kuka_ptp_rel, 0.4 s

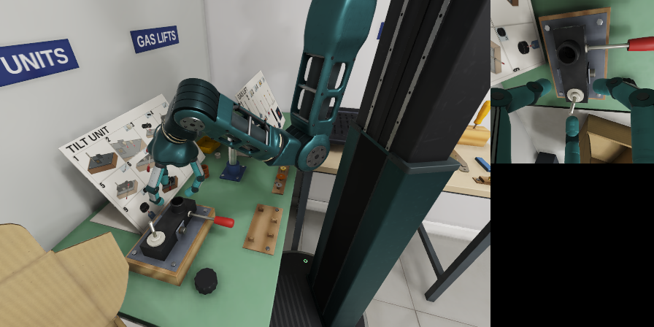R joints -19 -1 129 -44 -100 -118, 413 24 188, 23 0 -97, -51 85 -12, 60, tips 0 -38 152, 33 19 153, -33 19 153. Torso joints 758. Base. Camera 281 431 529, -8 -82 -57, -99 10 -1

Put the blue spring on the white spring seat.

PTP_REL {A1 11.54, A2 -11.79, A3 9.50, A4 -3.72, A5 1.63, A6 6.34}
GRIP(59.9)
